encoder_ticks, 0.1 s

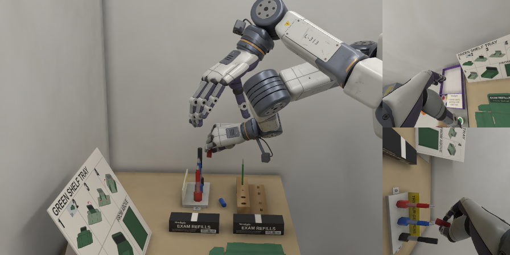R joints 83 -8 130 125 15 -79 -173, 381 -561 182, 16 -80 -59, 98 5 19, 4, tips 16 34 124, 16 60 125, 7 44 65, -10 42 58, -22 41 52. L joints 91 12 -66 83 53 -98 61, 625 -9 452, 0 0 -100, -100 0 0, 96, tips 15 12 123, 21 -106 124, 4 -106 125, -13 -107 122, -28 -104 102. Torso joints 850. Base. Camera 1090 915 718, -38 -88 -27, -92 40 0
2990,1953,3530,3475,2222,1152,83,4,16,34,124,16,60,125,7,44,65,-10,42,58,-22,41,52,3089,2182,1294,2990,2654,928,2739,96,15,12,123,21,-106,124,4,-106,125,-13,-107,122,-28,-104,102,850,0,0,2048

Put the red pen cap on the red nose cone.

2849,1920,3431,3427,2260,1042,73,0,16,41,122,17,53,123,7,44,64,-10,42,58,-22,41,52,3088,2181,1293,2990,2654,929,2741,96,15,12,123,21,-106,124,4,-106,125,-13,-107,122,-28,-104,102,851,0,0,2048
